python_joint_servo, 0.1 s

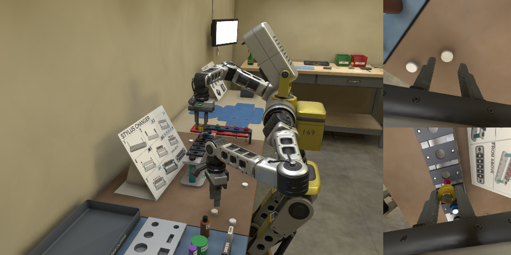R joints 112 11 -93 92 112 -90 -8, 388 23 214, 0 -1 -100, 100 -2 0, 29. L joints 117 104 -123 138 -99 90 66, 249 364 61, 0 0 -100, 51 -86 0, 40. Torso joints 403. Base. Camera 63 1332 707, 26 -90 -35, -96 -27 0
right.servo_j([1.953, 0.185, -1.631, 1.611, 1.949, -1.576, -0.141])
right.gripper.move(0.029)
left.servo_j([2.041, 1.821, -2.144, 2.411, -1.734, 1.579, 1.152])
left.gripper.move(0.040)
torso.move(0.403)
base.move(0.000, 0.000, 0.000)

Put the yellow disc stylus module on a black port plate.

right.servo_j([1.928, 0.175, -1.644, 1.621, 1.923, -1.548, -0.125])
right.gripper.move(0.000)
left.servo_j([2.041, 1.822, -2.144, 2.411, -1.733, 1.579, 1.151])
